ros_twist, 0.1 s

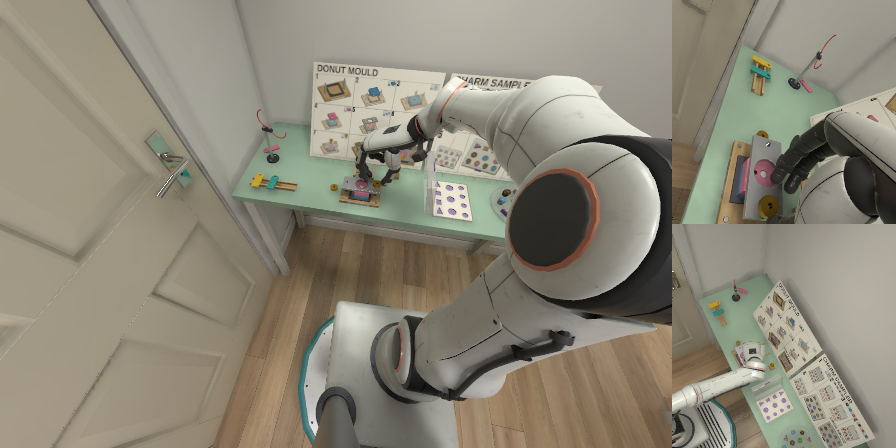R 534 111 76, 1 -1 -100, 43 90 -1, 33, tips 16 38 176, 34 92 178, 9 93 178, -14 57 94, -30 56 85. Base. Camera 11 165 584, 55 7 -83, 13 -99 0

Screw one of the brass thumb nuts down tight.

twist: {linear: {x: -0.050, y: 0.058, z: 0.003}, angular: {x: 0.00, y: 0.00, z: 0.00}}
gripper: {position: 0.030}
thumb: {thumb_x: 0.011, thumb_y: -0.002, thumb_z: 0.000}
index: {index_x: 0.000, index_y: 0.000, index_z: 0.000}
middle: {middle_x: 0.000, middle_y: 0.000, middle_z: 0.000}
ring: {ring_x: 0.000, ring_y: 0.000, ring_z: 0.000}
little: {little_x: 0.000, little_y: 0.000, little_z: 0.000}
cmd_vel: {linear: {x: 0.000, y: 0.000}, angular: {z: 0.00}}
